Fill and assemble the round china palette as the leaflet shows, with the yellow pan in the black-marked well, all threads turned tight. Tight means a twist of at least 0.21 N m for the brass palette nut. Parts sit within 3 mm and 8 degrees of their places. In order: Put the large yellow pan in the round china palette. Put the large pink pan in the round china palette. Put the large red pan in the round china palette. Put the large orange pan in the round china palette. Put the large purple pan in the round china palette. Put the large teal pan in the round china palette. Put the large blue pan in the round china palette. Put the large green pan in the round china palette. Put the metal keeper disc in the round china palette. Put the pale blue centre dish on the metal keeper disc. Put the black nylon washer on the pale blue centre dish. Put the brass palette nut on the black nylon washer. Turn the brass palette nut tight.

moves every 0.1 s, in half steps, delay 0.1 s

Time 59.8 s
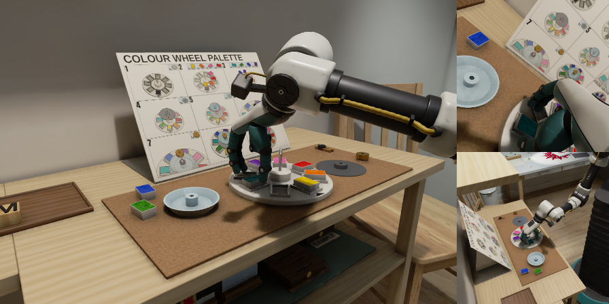C517 R509552389502600502441500581048t515515624i523578626m506578625r490540566l478539559e588521325

R412484490500504502500i500499500
R398490491500504502500
R396494490500504502500
R398494491
R402494489500504502500t500501500
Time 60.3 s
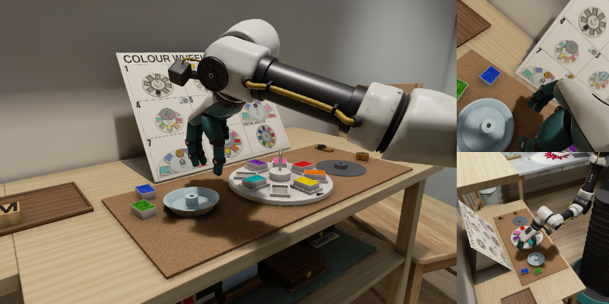C517 R485548387501600501444500583048t515515624i523578626m506578625r490540566l478539559e559517320

R402494489500504502500
R406498490500504502500
R426506491
R455514492500502502500
R480512496
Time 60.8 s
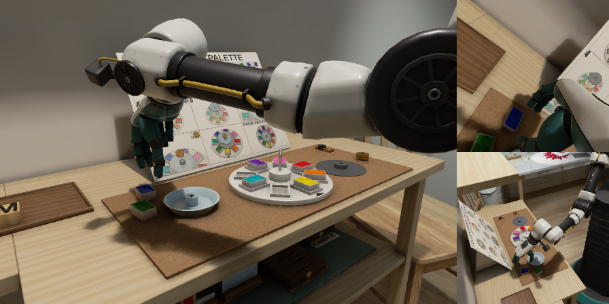C517 R462549385501600500446501584047t515516624i523577626m506578625r490540566l478539559e541507320

hold
R500496498
hold
R500500498t500497500i500503500m500503500
R502516500
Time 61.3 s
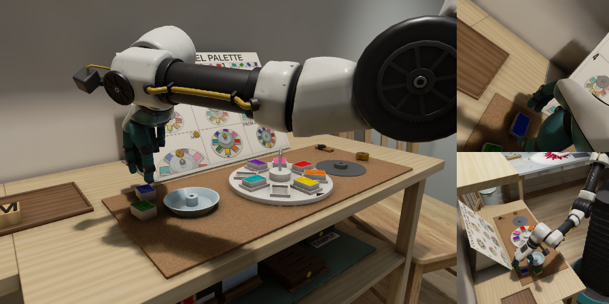C517 R461551385500600500446500584047t515516624i523578626m506578625r490540566l478539559e541507320

R502534502
R502540502
R502530500
R502514498
hold
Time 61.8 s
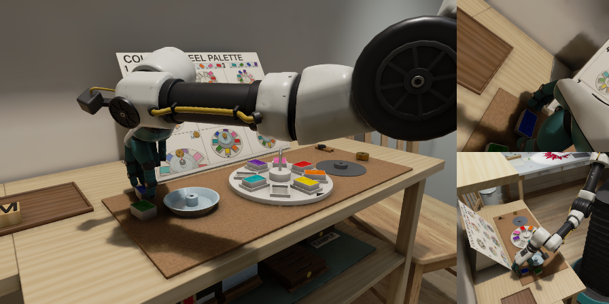C517 R461558386500600500446500584052t514513624i523580626m506580625r490540566l478539559e541507321

hold
hold
Rt501506500i500495500m500495500
hold
Ri500495500m500495500
Rt500504500i500495500m500495500
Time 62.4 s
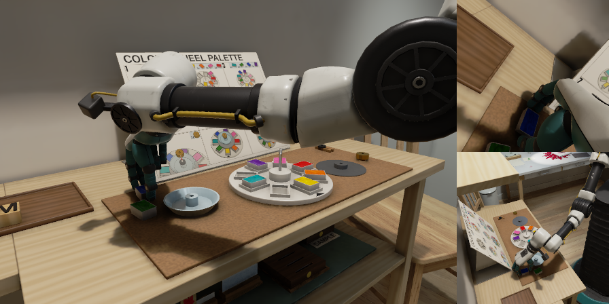C517 R461559386500600500446500584043t515518624i523576626m506576625r490540566l478539559e541507321

Rt500505499i500496499m500498499
Rt501517496i499490498m500492498r500500498l501500498
R500496498t502525493i499487497m500489496r500500497
Rt502522494l501500497
R504484499500498500500t501521495m499489497r500500497
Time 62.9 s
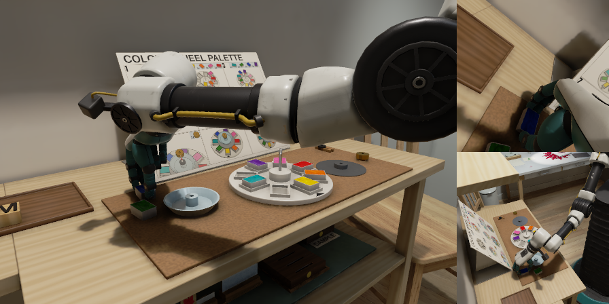C517 R461559386500600500446500584035t515522624i523572625m506573625r490540564l479539558e541507321

R510462500500494500500t501518496i499489498m499491498r500500497l501500497
R530452511498484502500t501515497i499491499m500493499
R561460521493470503500t501512498i499493499m500495499r500500497l500500498
R588474531491458502500t501509499i500495499m500496499l500500498
R599482533490450500500t501506499i500496499m500497499r499501497
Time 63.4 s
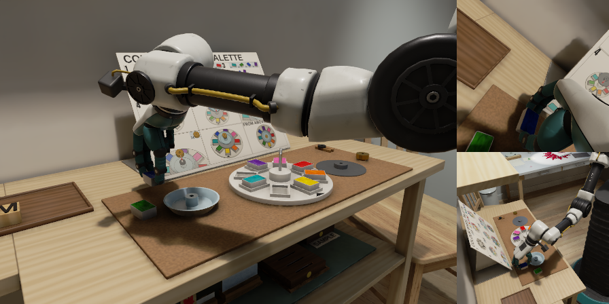C517 R467552388499600498437501578036t515522624i523572626m506572625r491540560l480539554e548510323

R605486536490446500500t501505499i500497499m500498499l500501499
R605486536488446499500t501504500i500498500m500499500r499502499
R603486534488446499500t500503500r500501501l500501501
R601488534488448498500t500507499i499497499m500498499
R590496529490454498500t500506499m500498499
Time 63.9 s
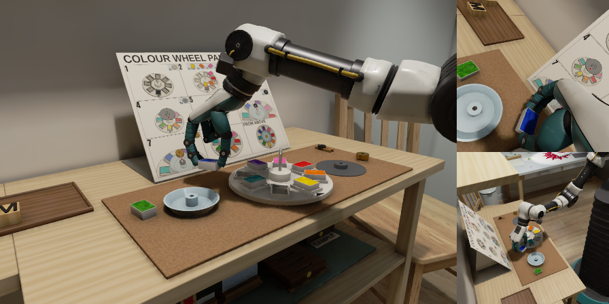C517 R493549397502599489409507541037t515520625i524572626m506573625r490542558l479540553e576512344

R569506523490462498500i500496499m500497499r500500501
R540510513494474499500t501506499l500500501
R517504506t501509498i500494499m500495499l501500500
Rr500501498l500501499
Rl500501498
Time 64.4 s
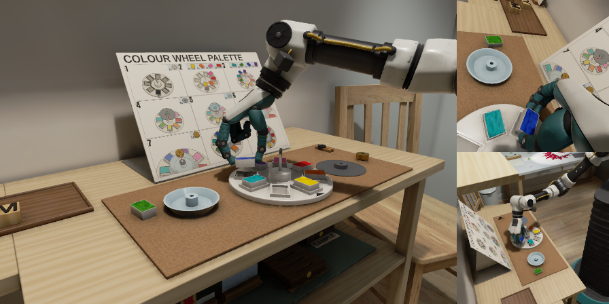C517 R508550402507599485401509513036t515521624i524572625m507572625r490542560l478540554e589504356

hold
R500502498500502498500
R501512496501502496500
R501518496503502497500t501510499r500500499l500500499
R500514498
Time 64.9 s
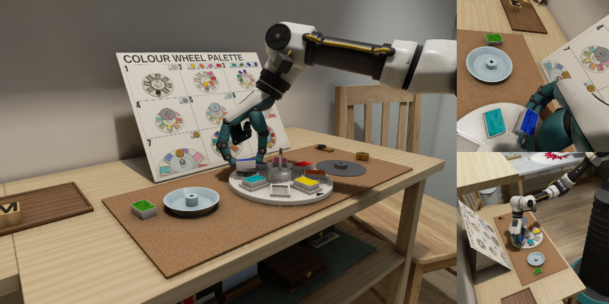C517 R508552402509599485402511514036t515521624i524571625m507572625r490543558l478541552e588505355

R500510498
R500504498t502509499i499495500m499496500
R500500500t502507499i499496500m499497500l501500501
R497498503t501505499i499497500m500498500r500500501
R498498502505500503500r500499503l501499502
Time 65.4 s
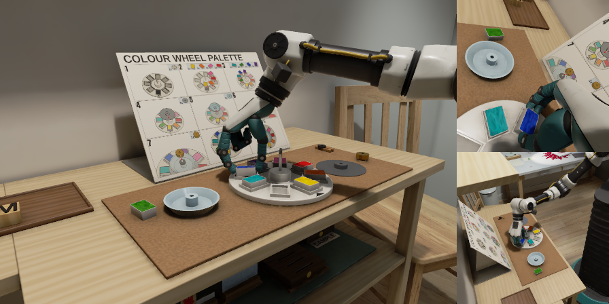C517 R508555402509599486402511515036t516521625i524572626m506572626r490542557l478541551e587506354

R499500496513500507500t500504499i500497499m500499499r500499503l500499503
R504502493518500510500t500504499i500498499r500499503l500499503
R504506489520500510500r500499503l500499503
R504504491517500508500t500506499
R502500492509500504500t500510499i500495500m500496500l501500500
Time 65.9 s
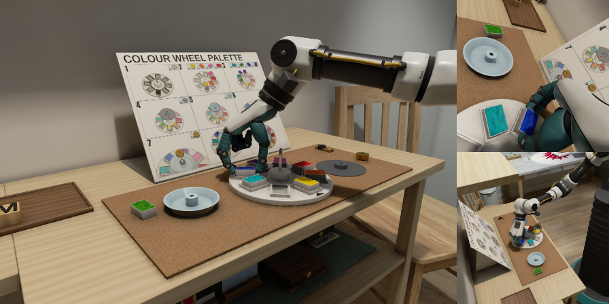C517 R508556402503600499401503516037t516520624i524572625m506572625r490541562l478540556e593508350

Rt500515498i499493499m500494499r499501498l501501498
R500498498t501516497i499492498m500493498r500500497
Rt501512498i499494499m500495499r500500497l500500498
Rt501509498i500495499m500496499r500501497l500500498
Rt501506499i500497499m500498499r500501498
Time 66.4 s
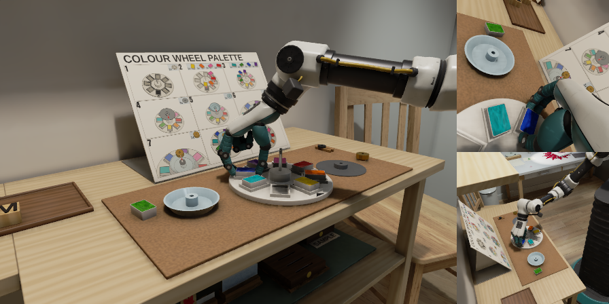C517 R508556402501600501401501516036t515521625i523571626m506572625r490541559l479540554e594509350

Rt500502500i500499500m500499500r500500501l500500501
Rt500499500i500501500m500501500
Rt500497500i500503500m500503500
Rt500495500i500505500m500505500
Rt500495500i500507500m500506500r500500502l500500502
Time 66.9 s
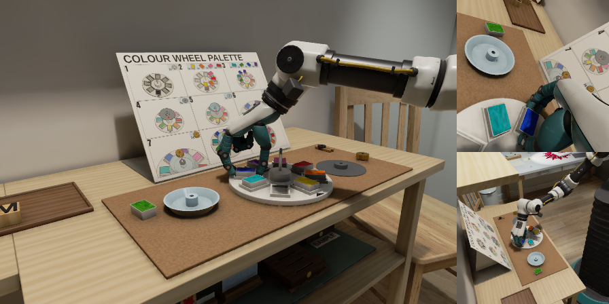C517 R508556402502600501401501516041t515518625i524574625m506574625r490541560l478540554e594509350

Rt500497500i500504500m500504500r500500503l501499504
Rr500500503
hold
Rr500500502l500500502
R500494498
R500482498r500500502
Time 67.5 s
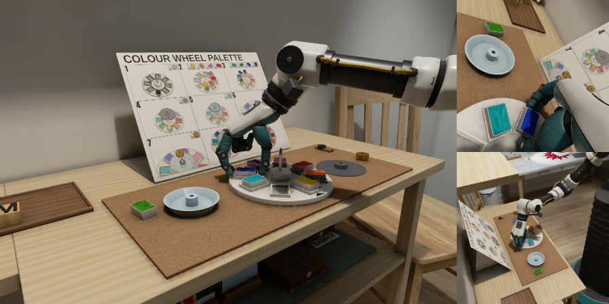C517 R508556402502600501401501516050t515514625i524579625m506579625r490541564l479539559e594509350

R497470495500502500500
R484462486500506500500r500499501
R467464473500514500500
R441472453500522500500
R421484436500530500500
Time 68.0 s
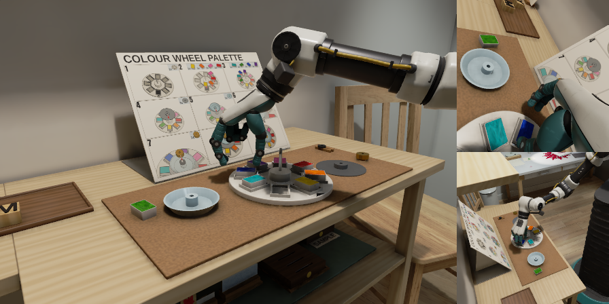C517 R504549399501600501403501523050t515514625i524579625m506579625r490540566l479539560e592509349

R413492428500534502500
R409494428500536502500
R411496428500536500500
R413494430502536500500
R414496431500534500500
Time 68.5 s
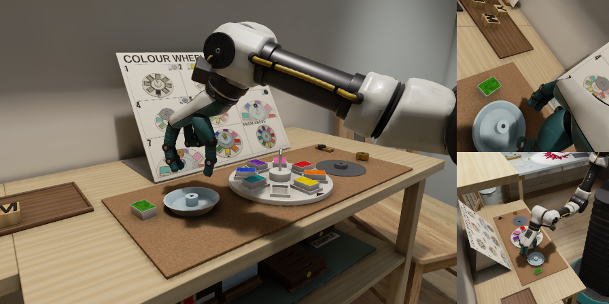C517 R482548381501600500414501551050t515514625i524579625m506579625r490540566l479539560e567518326

R418498434500532500500
R434508445502528500500
R455516462502522500500
R480510479502512500500
R493502492
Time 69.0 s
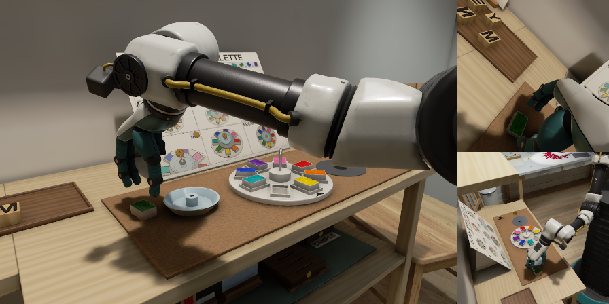C517 R465550368500600500429501570050t515514625i524579625m506579625r490540566l479539560e548514308

hold
hold
R502516500t500498500i500502500m500502500
R502536500
R502542500
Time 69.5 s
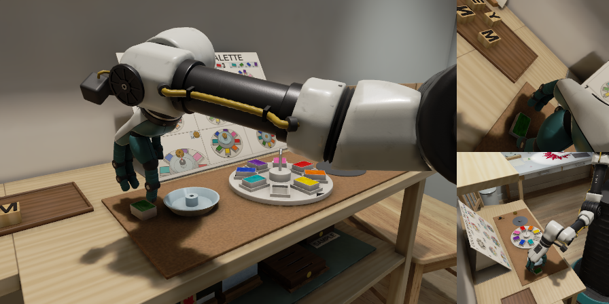C517 R464554368501600500429500571052t515513625i524580625m506581625r490540566l479539560e548514308

R502530500
R502514498
hold
hold
Rt500505500i500495500m500495500
R500498498
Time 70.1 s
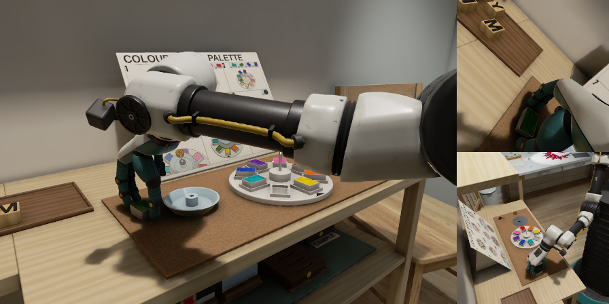C517 R465559368500600500429500571053t515513625i524581625m506581625r490540566l479539560e549514308

Rt500505500i500495500m500495500
Rt500505500i500495500m500495500
hold
Rt500504499
Rt501514497i499493498m500494498r500501498l500500498
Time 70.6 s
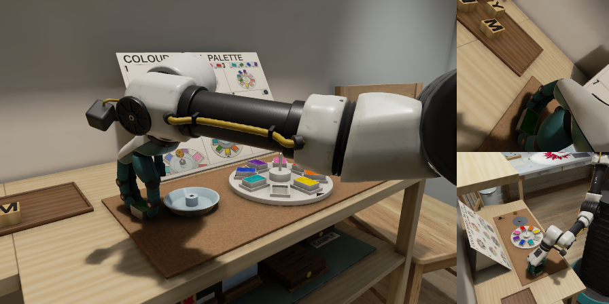C517 R465559368500600500429500571039t515520625i524573626m506573625r490540566l479539560e549514308

Rt501522494i499489497m499490496r500500497
R500492498t501519496i499490498m499491497l501500497
R504468501493500503500m500491498r500500497
R513444505489502506500t501517496m500492498r500500497l501501498
R546438514489518504500t501515497i499492499l500500498
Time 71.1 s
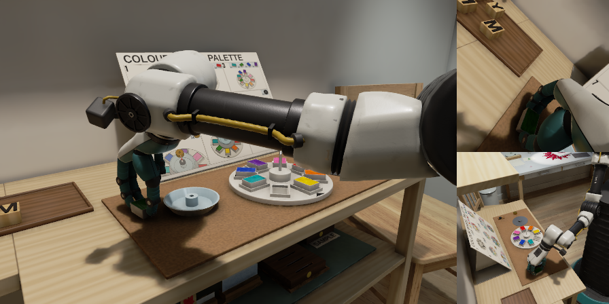C517 R465557368500600498429501571035t515522624i524572625m506572625r491540563l479539557e549514309

R580452517490536500500t501511498i499494499m500495499r500500497l500500498
R604468522494546499500t501509498i499495499m500496499l500500498
R612480524498550500500t501507499i500496499m500497499r499501497l500501498
R612490524498550500500t501505499l500501498
R610490523498550500500i500497499
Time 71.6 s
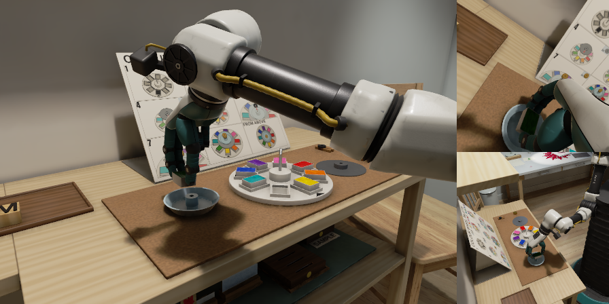C517 R484547373496600492453505588036t515521624i524572625m506572625r490540558l479540553e560519310

R611490526496548501500t500507499r500502499l500501499
R613490526495546503500t500510498i499496499m500496499
R611494526495546505500t501513498i499494499m500495499
R603502524495544505500t501514497i499493499m500494498r500501499
R576518516495538505500l500500499
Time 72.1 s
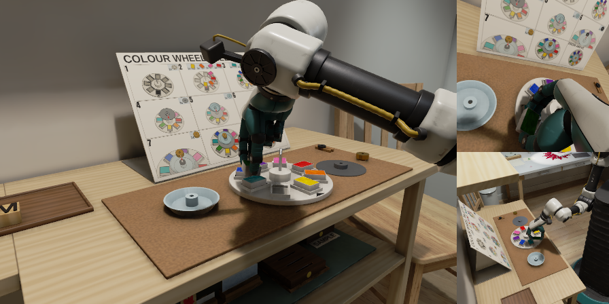C517 R512545380489599492493508599036t515521624i524572625m507572625r490542557l478541552e581523315

R543530509497528503500t501513498
R516524501t501512498m499494499
R502508498500506498500t501511498i500494499
Rt501510498m500495499
Rt501509498i500495499m500496499
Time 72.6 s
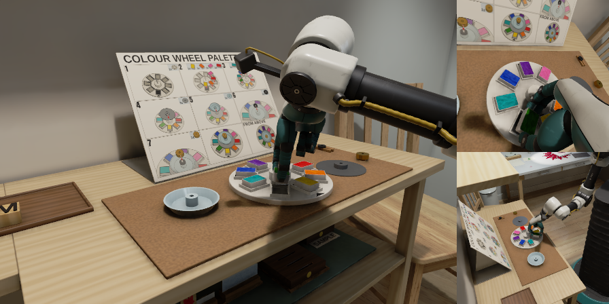C517 R523550383485599492513510599036t515521624i524572625m506572625r490543556l478541551e592522318

R500500500t500507499i499496500m500497499
R500508502500498498500l501500501
R498518502498498498500r500500501
R498518500t501507499i500497499
R498512500t501506499m500498499r500499501l500500501
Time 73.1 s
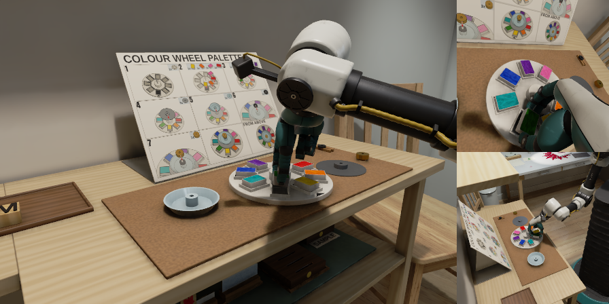C517 R523552383486599492513510599036t515521624i523572626m506572625r490543556l478541551e591522318

R500508500t500505499r500499502
Rt500506499l500499501
R502500500502500498500t500510498i500495499m500496499
R504498501503500497500t501513498i499494499m500494499r499501499l501500499
R500500498504500491500r499501498
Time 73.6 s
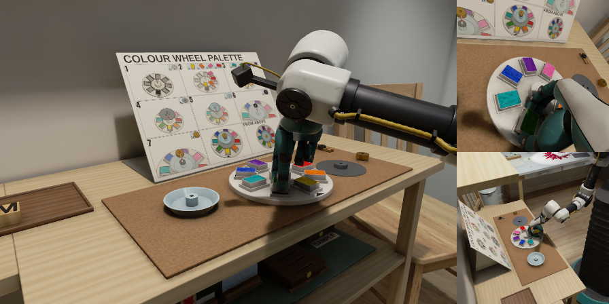C517 R524555384487599492513510599036t515521624i524572625m506572625r490542559l478541553e591522318

R497502497507500485500l500501499
R493504496510500480500t501511498i500495499m500496499l500501499
R491506494510500480500t500509498i500496499m500497499r500500499
R493504494507500487500t500508499i500497500
Rt500506499m500498499l500500501
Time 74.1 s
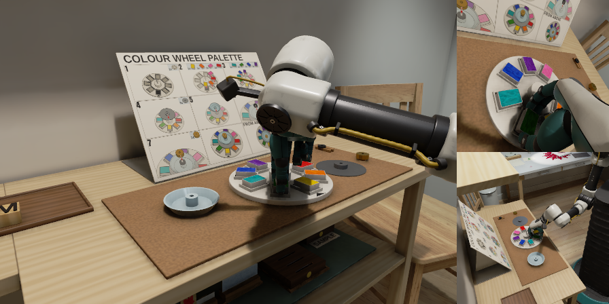C517 R523556383500600498514502599036t515521624i524571625m507572625r489543557l478542551e584523314

Rm500497499r500500501
Rl501499501
Rt500505500i500498500m500498500
Rt500502500i500499500m500499500r500500499l500500499
Rt500499500i500501500m500501500
Rt500497500i500503500m500503500
Rt500495500i500505500m500505500
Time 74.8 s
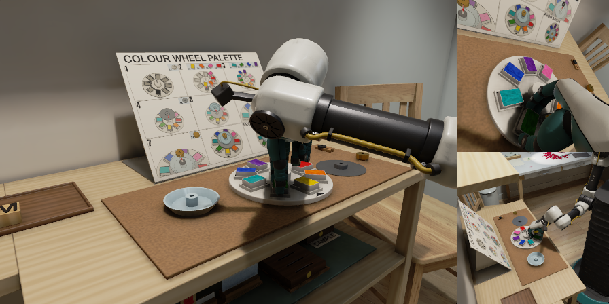C517 R523556383501600499514501599040t515519625i524573626m507574625r490543556l478542551e583523313

Ri500507500m500505500r500499502l500500501
Rr500498507l501498505
Ri500502500m500504501l501499504
Ri500499500r500499503l501498504
Rm500504501r500500502l501498503
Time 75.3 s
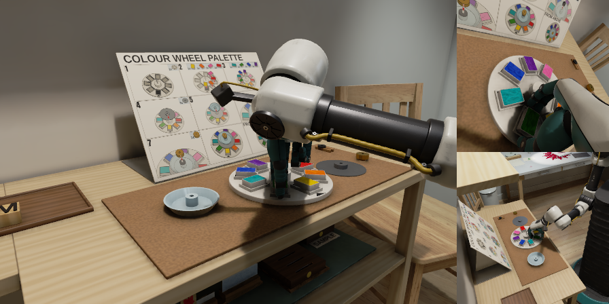C517 R523556383501600499514501599048t515515625i524579626m507577625r490540563l478539556e583523313

R500494500r500500502l501499503
R500484500m499504500
R500470500r500500502
R498448500m500499500l500500501
R502432500t500501500
R517422516500506500500
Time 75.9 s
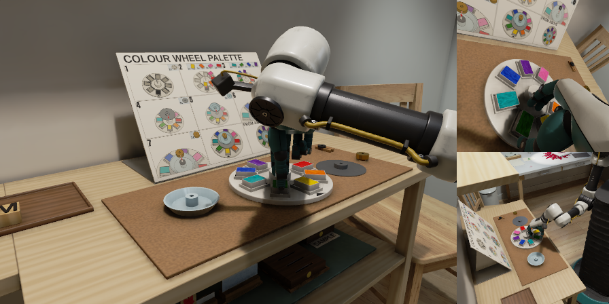C517 R523551383501600499514501599050t515515625i524578626m506581625r490540566l479539559e582523314

R540428535500512500500m500499500
R559460558500514500500
R575496571500516500500
R580518576500516500500
R580522576502516500500
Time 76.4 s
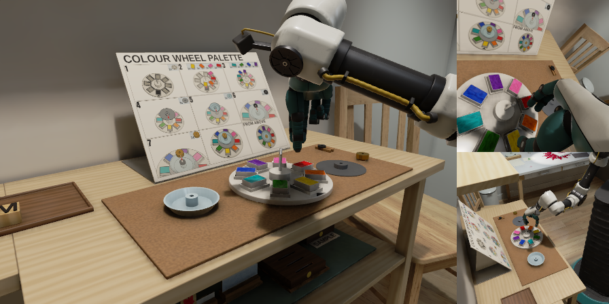C517 R534539394501600499523501597048t515515625i524578626m506579626r490540566l479539559e592519331

R580524574502516500500
R578524574502518500500
R578524574502518500500
R573524571500516500500
R558528555500512500500
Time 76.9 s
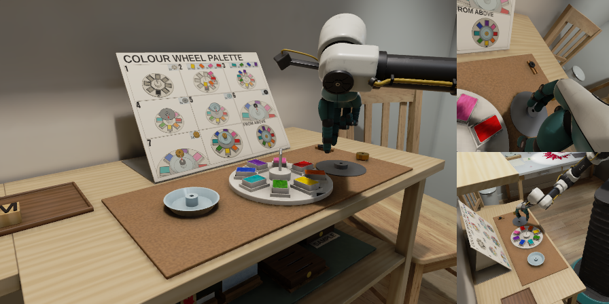C517 R555546414500600500538500593048t515515625i524578626m506579626r490540566l479539559e615503350

R537528537502510500500
R517518516
R505504503
R500498498500500500500
hold
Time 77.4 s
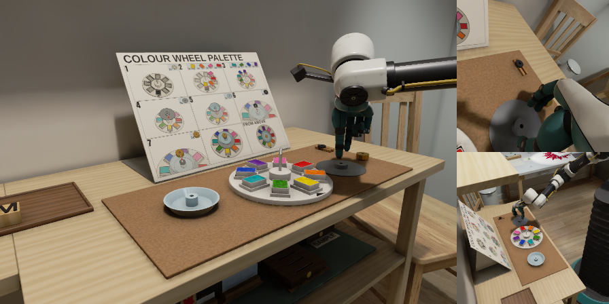C517 R564552423500600500544500590048t515515625i524578626m506579626r490540566l479539559e620497354

hold
hold
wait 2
R496496499
hold
hold
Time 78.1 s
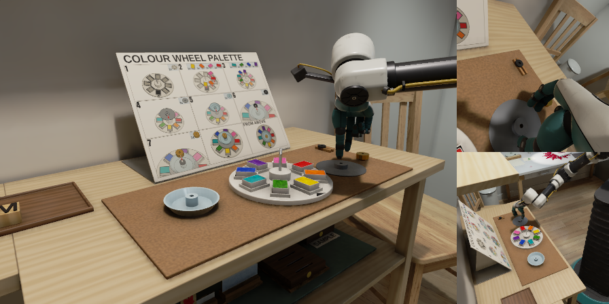C517 R564552423500600500544500590048t515515625i524578626m506579626r490540566l479539559e620497354

hold
R498516498t500505499i500497499m500497499
R499534496t501518497i499491499m500491498r500500498l500501499
R499538496t500507499i499496499m500496499r500499500l500501500
R498530498t501518496i499490499m500490498r500500498l500501498
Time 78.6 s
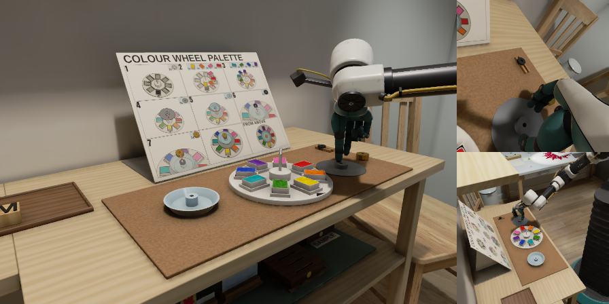C517 R564556423500600500544500590038t515522624i524575625m506575625r490540565l479539559e618500352

R500516500t499492502i501502501m500502501r500500501l501500501
Rt500490502
Rt500487502i501506501m500505502l500500501
Rt500491500i500505500l500500501
Rt500503500i500496500m500495500
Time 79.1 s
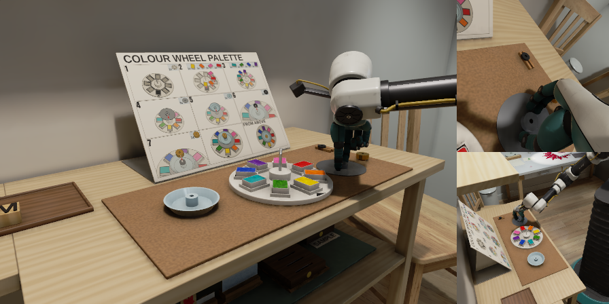C517 R564560423500600500544500590038t515521624i524572625m506574625r490540566l479539559e616503350

Rt500506500i500495500
Rm500495500
Rt500506500i500495500m500495500
Ri500495500m500495500
Rt500505500i500495500m500500499
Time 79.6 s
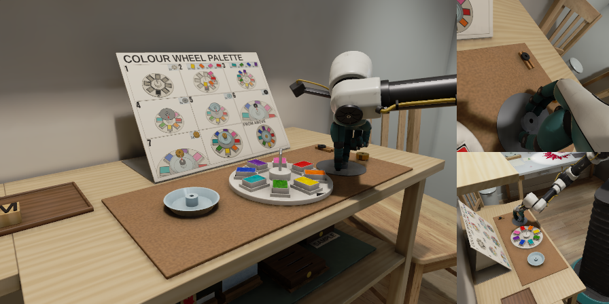C517 R564560423500600500544500590030t515523625i524567625m506568626r490540566l479539560e616503350

Rt500506500i500495500m500501500
Ri500497500
Rt500507499i500500499
Rt500506500
Rt500504499i499496499m500498499
Rt501509497i499493499m500495498r500500498l500500498
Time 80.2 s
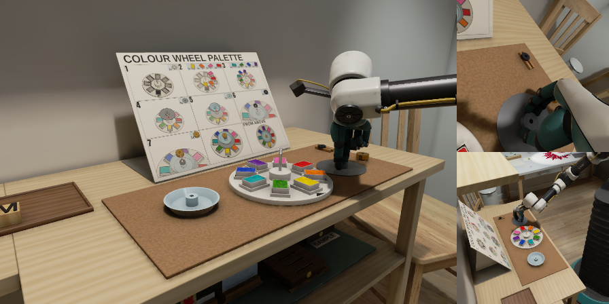C517 R564560423499600500544500590023t515529625i524564625m506569625r490540566l479539560e616503350

Rt501514495i498490498m500492497r500500497
Rt501515496r500500497l501500497
Rr500500497
Rt502515496r500500497l501501497
R501496496i499492498r500500497
R499470496r500500497l500500498
R495442495r500501497l500500498
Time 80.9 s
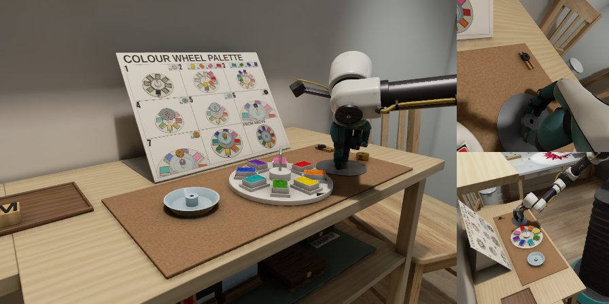C517 R564560423500600500544501590021t515530624i524563625m506567625r490540560l479540555e617502351

R473420484
R448418466r500501498l500501498
R422432453
R409450446
R403462445r500501499l500501499
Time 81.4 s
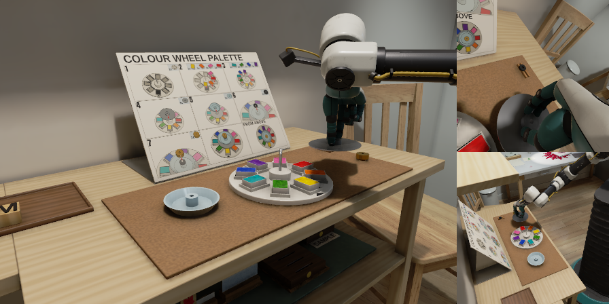C517 R552542416499600500544500590020t515530624i524562626m506567625r490541557l478541552e607506350

R403464445
R406468443
R409476446r499501499
R433500459
R461520473
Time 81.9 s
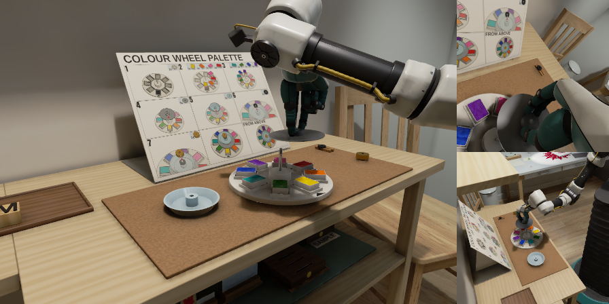C517 R530535403500600500544500590020t515530624i524562626m506567625r490542556l478542551e581516337

R484520488
R497506495
hold
hold
hold
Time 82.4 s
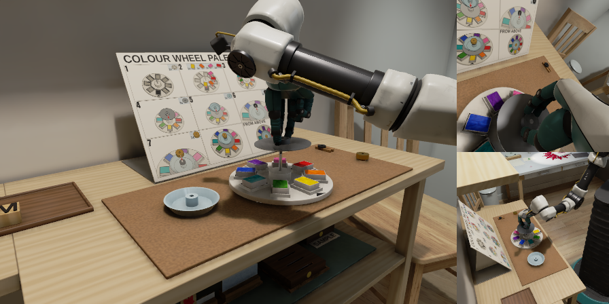C517 R525539400500600500544500590020t515530624i524562626m506567625r490543556l478542551e575517332

hold
hold
hold
R502496498
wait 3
R497502495503500503500
R495506495505500505500
